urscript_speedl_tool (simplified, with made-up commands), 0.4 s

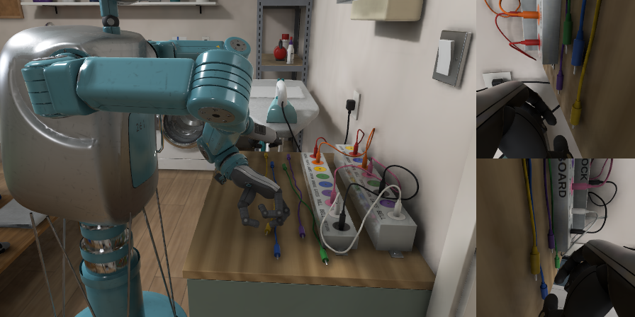R 54 406 623, 0 68 -74, 100 -7 -7, 9, tips 17 30 107, 18 64 108, 6 44 74. L 93 408 1130, 10 68 72, -99 7 7, 10, tips 18 -29 106, 18 -65 108, 7 -44 74. Base. Camera 436, 0 37 93, 100 0 0

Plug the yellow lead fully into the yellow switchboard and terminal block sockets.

right: speedl(in_tool([0.014, -0.021, 0.023, 0.24, -0.02, 0.21]), a=5)
right: rq_move(231)
right: set_thumb([0.000, 0.000, 0.000])
right: set_index([0.000, 0.000, 0.000])
right: set_middle([0.000, 0.000, 0.000])
left: speedl(in_tool([0.068, -0.003, -0.012, 0.00, 0.00, 0.00]), a=5)
left: rq_move(228)
left: set_thumb([0.000, 0.000, 0.000])
left: set_index([0.000, 0.000, 0.000])
left: set_middle([0.000, 0.000, 0.000])
set_base([0.000, 0.000, 0.000])
